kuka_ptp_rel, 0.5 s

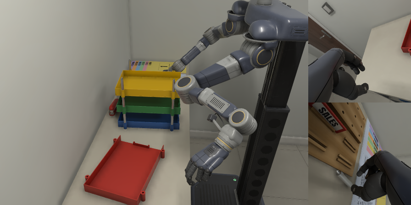R joints 65 61 -123 83 8 -65 68, 463 -415 49, -14 -48 -87, 96 -29 0, 11, tips 15 28 125, 15 65 125, 6 44 74, -10 40 66, -21 39 59. L joints 19 61 92 101 -14 -88 -84, 304 598 222, 14 10 -99, -81 -57 -17, 28, tips 15 -25 125, 24 -68 126, 7 -69 125, -10 -41 66, -22 -39 60. Torso joints 753. Base. Camera 383 1202 868, 9 -85 -52, -99 -10 0

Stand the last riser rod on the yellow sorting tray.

R: PTP_REL {A1 -0.37, A2 -1.88, A3 -0.62, A4 -2.15, A5 -1.67, A6 0.96, A7 0.96}
R: GRIP(11.1)
L: GRIP(27.4)
